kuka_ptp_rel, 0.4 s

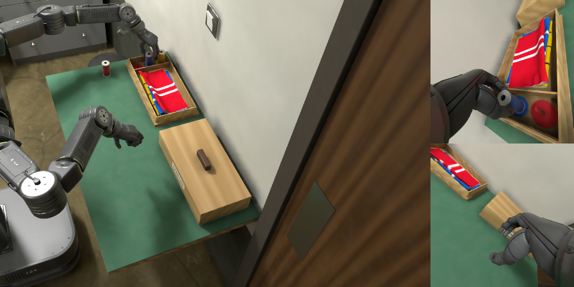R joints 131 71 -125 132 -112 66 -115, 457 -254 152, 0 0 -100, 100 0 0, 45, tips 13 11 104, 20 68 105, 5 68 106, -8 34 55, -18 33 50. L joints 81 32 -76 44 103 -58 -41, 703 243 71, 4 -4 -100, -71 70 -5, 28, tips 13 -17 105, 20 -58 106, 6 -56 106, -9 -36 47, -18 -35 43. Torso joints 623. Base. Camera 229 -1163 1335, 33 53 -78, 91 -41 11

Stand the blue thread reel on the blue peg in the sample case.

R: PTP_REL {A1 0.03, A2 -0.06, A3 0.02, A4 0.08, A5 -0.01, A6 0.07, A7 0.11}
R: GRIP(45.2)
L: PTP_REL {A1 3.59, A2 7.78, A3 -2.72, A4 9.60, A5 0.39, A6 -0.97, A7 6.49}
L: GRIP(40.9)
L: SET_thumb({thumb_x -0.6, thumb_y 9.3, thumb_z 0.2})
L: SET_index({index_x 0.1, index_y -9.1, index_z 0.5})
L: SET_middle({middle_x 0.3, middle_y -11.2, middle_z 0.4})
L: SET_ring({ring_x 0.2, ring_y 2.2, ring_z 2.1})
L: SET_little({little_x -0.3, little_y 1.0, little_z 3.1})
